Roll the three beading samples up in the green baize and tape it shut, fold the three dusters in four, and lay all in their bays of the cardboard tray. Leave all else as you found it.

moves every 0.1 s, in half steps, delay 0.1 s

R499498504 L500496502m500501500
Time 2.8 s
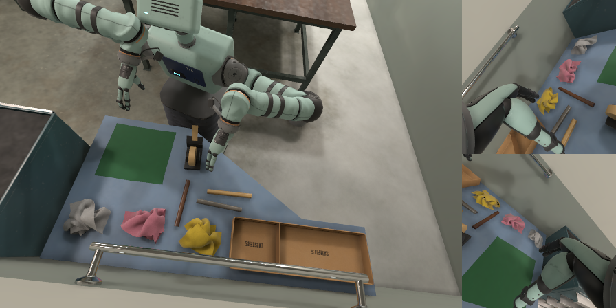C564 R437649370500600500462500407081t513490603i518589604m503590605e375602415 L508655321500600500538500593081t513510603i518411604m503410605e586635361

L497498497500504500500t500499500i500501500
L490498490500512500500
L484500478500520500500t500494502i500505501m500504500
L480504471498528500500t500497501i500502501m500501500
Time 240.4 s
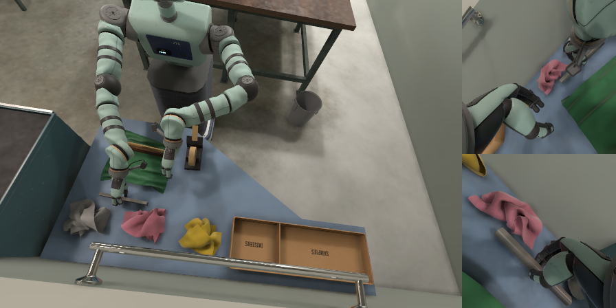C564 R422715299497599486480485403009t513531603i517552605m503554604e402667398 L466693322499600494512506599031t512483604i518439605m503439605e535643385

Rm500496499
Rt501511496i500491497m500495499
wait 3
R498494508
R498486510
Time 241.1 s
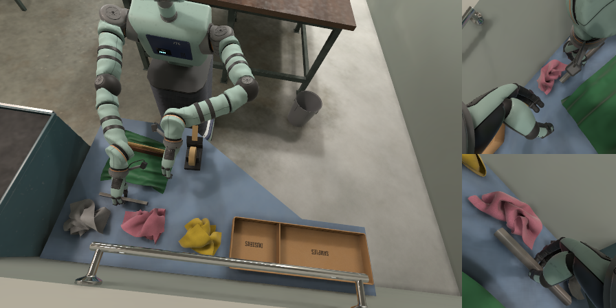C564 R422715299497599486480485403008t513532603i518552605m503553605e402667398 L466693322499600494512506599031t512483604i518439605m503439605e535643385

R497476512
R498468518
R502464527
R506466546502500500500
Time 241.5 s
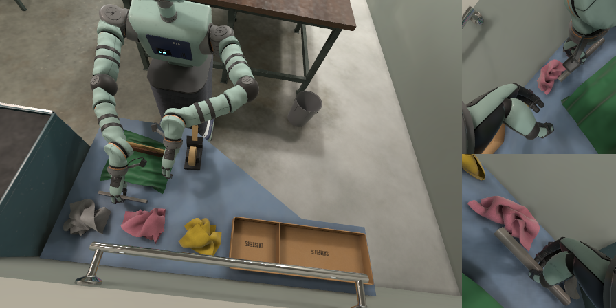C564 R422711300497599485480485403008t513531603i518552605m503553605e397667398 L466693322499600494512506599031t512483604i518439605m503439605e535643385

R512468566504502499500e441512507
R517472582e440514511
R518478592e447522515
R518490594e460526516
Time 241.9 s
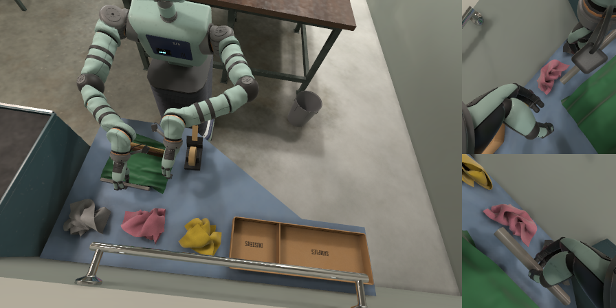C564 R424705313497599486479486403008t513531603i518552605m503553605e383670400 L466693322499600494512506599031t512483604i518439605m503439605e535643385

R518502592504502499500e472526516
R519514588506502499500t502512495e480528514
R519520580
R513524560
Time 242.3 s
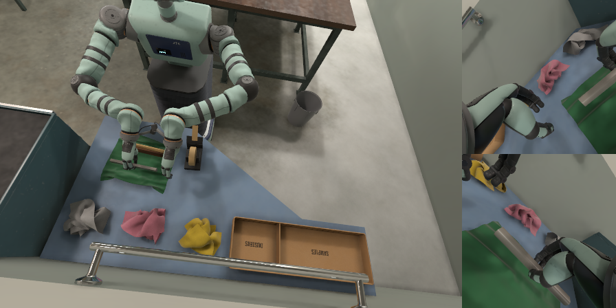C564 R429705333498599487478487403008t513531603i518552605m503553605e374677404 L466693322499600494512506599031t512483604i518439605m503439605e535643385

R508522539504502501500
R505522524
R505522515
R502518509
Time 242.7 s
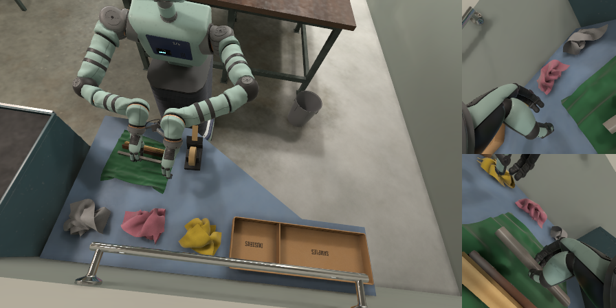C564 R431711342497599489478488403008t514532603i518552605m503553605e372682407 L466693322499600494512506599031t512483604i518439605m503439605e535643385

R501512506
R499504504
R500498502
hold
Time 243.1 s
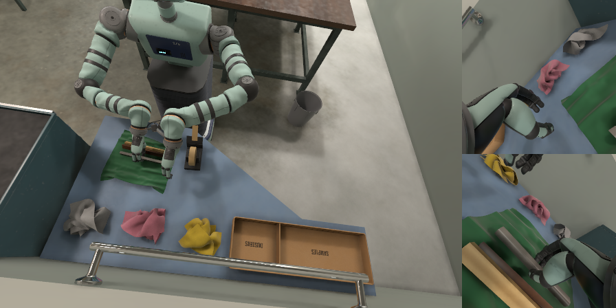C564 R431714343497599489478489403008t514532603i518552605m503553605e372684407 L466693322499600494512506599031t512483604i518439605m503439605e535643385

hold
R500498502t501506498i499496499m500498499
R500500502t500501500i500499500m500499500
Rt500499500i500501500m500501500
Rt500499500i500502500m500502500
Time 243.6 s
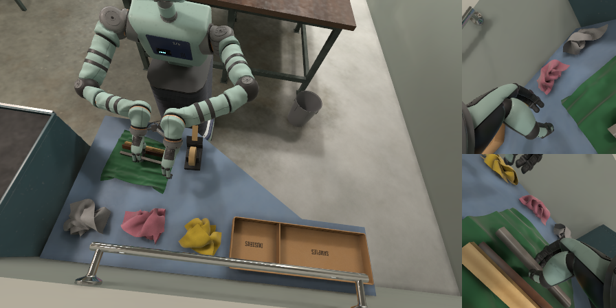C564 R431715343497599489478489403009t514531603i518553605m503553605e373684407 L466693322499600494512506599031t512483604i518439605m503439605e535643385

Rt500498500i500502500m500503500
hold
hold
Rt500495501i500502500m500502500
Rt499493501i500503500m500503500
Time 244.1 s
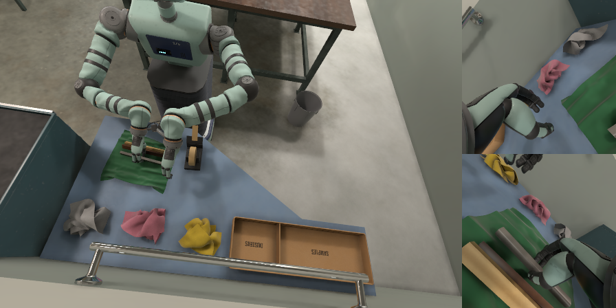C564 R431715343497599489478489403014t513528603i518555605m503556605e373684407 L466693322499600494512506599031t512483604i518439605m503439605e535643385

R500494502502500498500m500502500
R499484504t500493500i500505500m500504500
R499474504504500499500t500496500i500502500m500502500
R501472504506500499500t500493500i500506500m500505500
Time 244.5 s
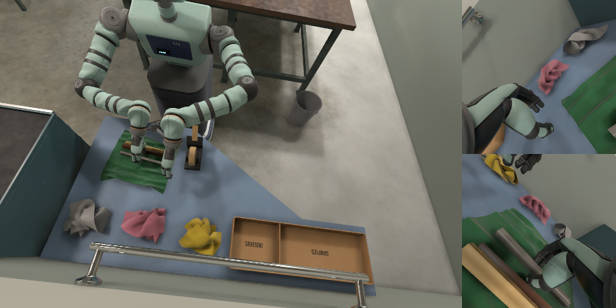C564 R431714343498599490478490403025t513521604i518558605m503559605e372683407 L466693322499600494512506599031t512483604i518439605m503439605e535643385

R501476504506500499500t500497500i500502500m500502500
R499482504504500499500t500493500i500506500m500506500
R499490504504500499500t500497500i500502500m500502500
R501496506t500493500i500506500m501506500
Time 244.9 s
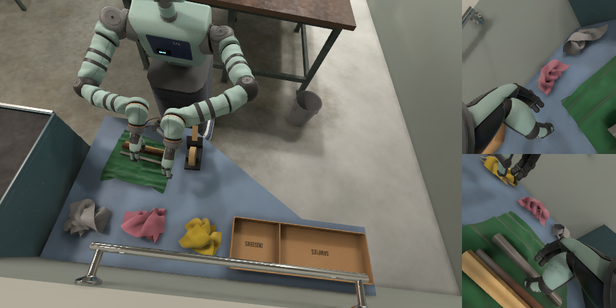C564 R431709344498600495478494403035t513516604i518563605m503563605e373681406 L466693322499600494512506599031t512483604i518439605m503439605e535643385

R500498508502500498500t500498500i500502500m501502500
R500498508504500499500t500494500i500507500m500507500
R500496510504500499500t500498500i500502500m500502500
R502496511t500493500i500507500m500506500
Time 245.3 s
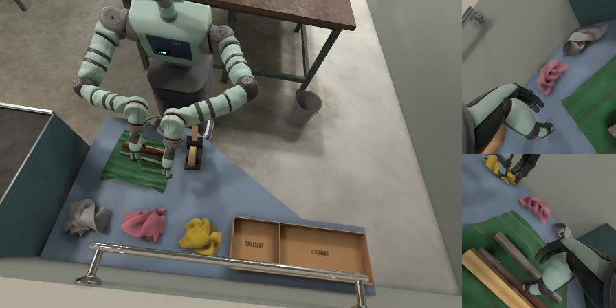C564 R431709345499600498478497403045t513510604i518568605m504568606e373681406 L466693322499600494512506599031t512483604i518439605m503439605e535643385

R502496511504500499500t500498500i500501500m500501500
R502496511t500494500i500506500m500506500
R502496509504500501500t500498500i500501500m500502500
R502496509504500499500t500493500i500507500m500507500
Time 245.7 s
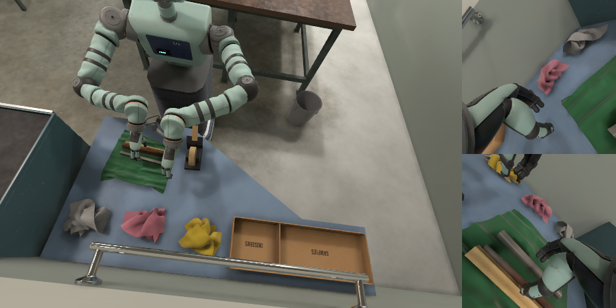C564 R432709347500600500478500403055t512506604i518573605m504573606e373681406 L466693322499600494512506599031t512483604i518439605m503439605e535643385

R500498508504500499500t500498500i500502500m500502500
R500508510t500494500i500506500m500506500
R500518508502500498500t500498500i500502500m500502500
R501520506502500498500t500495500i500505500m500505500
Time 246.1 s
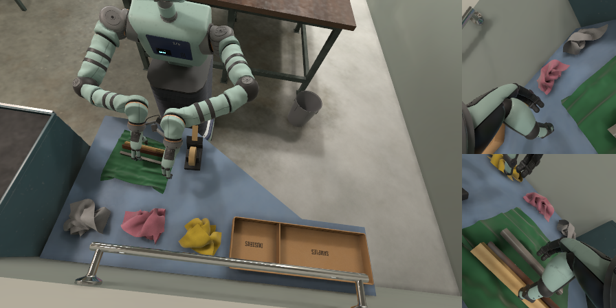C564 R432710348500600503478503403065t512500604i518578605m503578606e373681406 L466693322499600494512506599031t512483604i518439605m503439605e535643385

R501518506
R499514504
R500508502
R502502502
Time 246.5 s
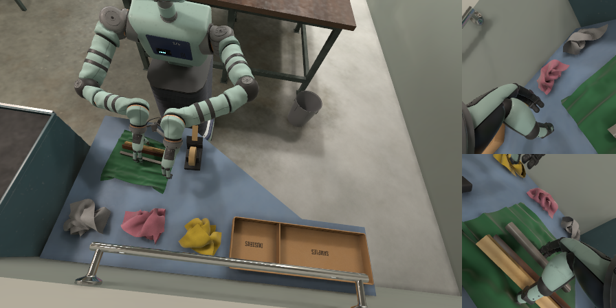C564 R432715349501600504478504403075t512496604i518583605m503583606e373684407 L466693322499600494512506599031t512483604i518439605m503439605e535643385

Rm500501500
hold
hold
Ri499499500m500499500
R500498500t500502500i499497500m500498500
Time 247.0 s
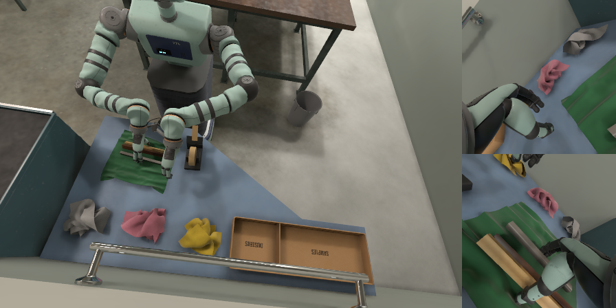C564 R432715349501600504478504403075t512495604i518583605m503583605e373684407 L466693322499600494512506599031t512483604i518439605m503439605e535643385

R498498500t500505501m500499500
R498498498t501507501i500497501m500498500
R498498498502500500500t500506501i500497501
R498498498
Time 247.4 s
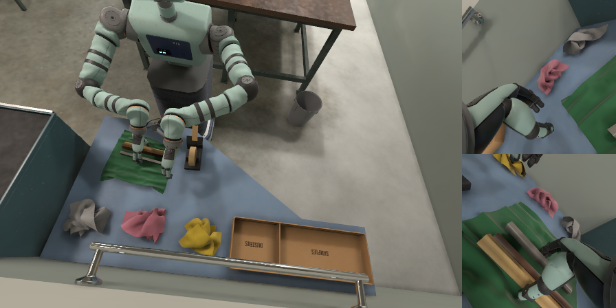C564 R432715348501600504478504403067t513500605i517580606m503581605e373684407 L466693322499600494512506599031t512483604i518439605m503439605e535643385

Rt500503500m500499500
R498500500
R498500498502500498500
R498500498t500501500i500499500
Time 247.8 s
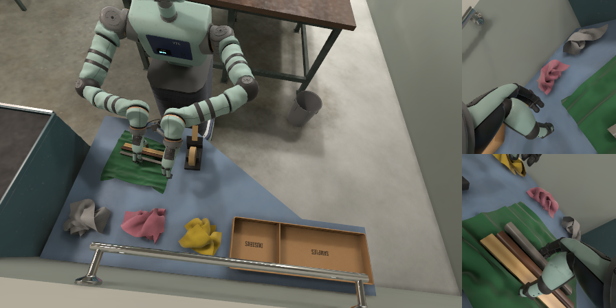C564 R432715348501600505478505403062t513504605i517578606m503579605e373683407 L466693322499600494512506599031t512483604i518439605m503439605e535643385

R498500498t500501500m500499501
R498500498
R498500498i500500499m500499500
R498500498t500502500
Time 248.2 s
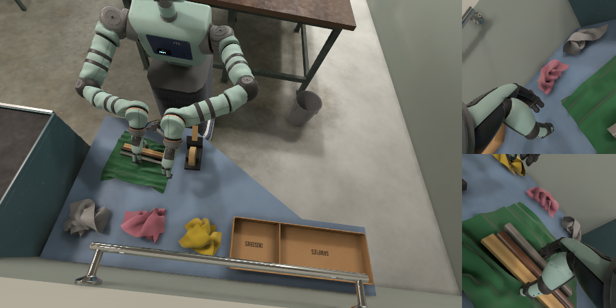C564 R432715347501600505478505403060t513504605i517576606m503577606e374683407 L466693322499600494512506599031t512483604i518439605m503439605e534643385

R498500498i500499500
R498500498t500503500i500499500m501500500
R498500498i500498500
hold
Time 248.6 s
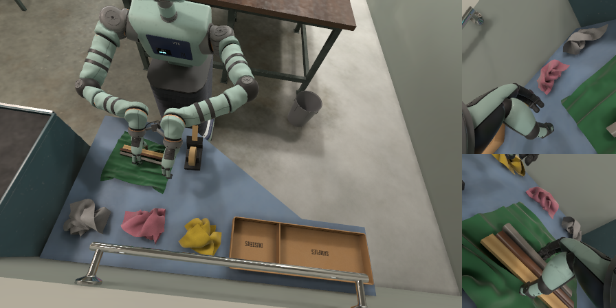C564 R432715346501600505478505403057t513506605i517574606m503576605e374683407 L466693322499600494512506599031t512483604i518439605m503439605e534643385

Rt500502499m500499500
Rt500503499i500499500
Ri500498500m500498500
Rt500504500i500497500m500496500
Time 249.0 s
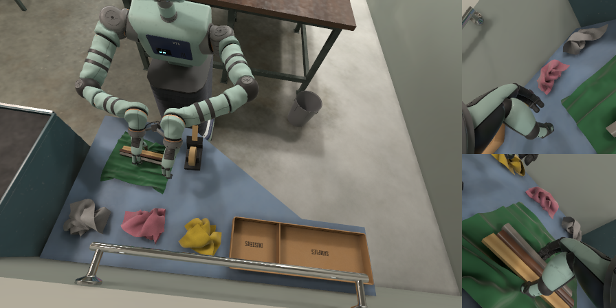C564 R431715346501600505478505403053t513508605i517573606m504575605e374683406 L466693322499600494512506599031t512483604i518439605m503439605e534643385

Rt500504500i500496500m500496500
Rt500504500m500496500
Rt500504500i500496500m500497500
Ri500496500m500497500
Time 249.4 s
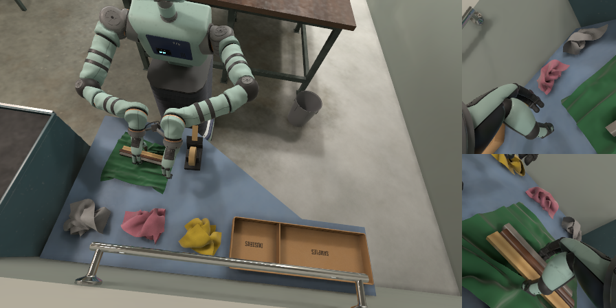C564 R432715345501600505478505403047t513512605i517571606m504571605e374683406 L466693322499600494512506599031t512483604i518439605m503439605e535643385

Rt500504500i501496500m500497500
Rt500503500
Rt500502500
Rt500501500
R499500504t500499500i500499500m499500500
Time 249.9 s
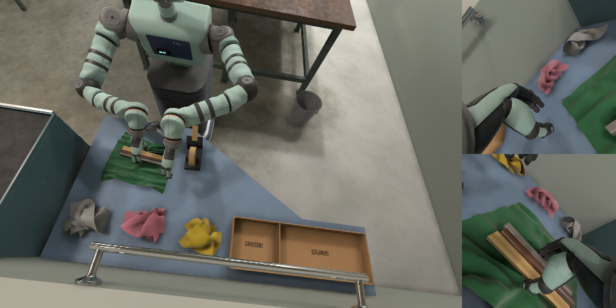C564 R431715345501600505478505403044t513513605i518569606m504569605e374683406 L466693322499600494512506599031t512483604i518439605m503439605e535643385

R499500506t500498500i500500499m500501500
R500500508500500500500t500491500i500507500m500507500
R502500509t500496500i500502500m500502500
R502500509498500500500t500492499i500507500m500507500
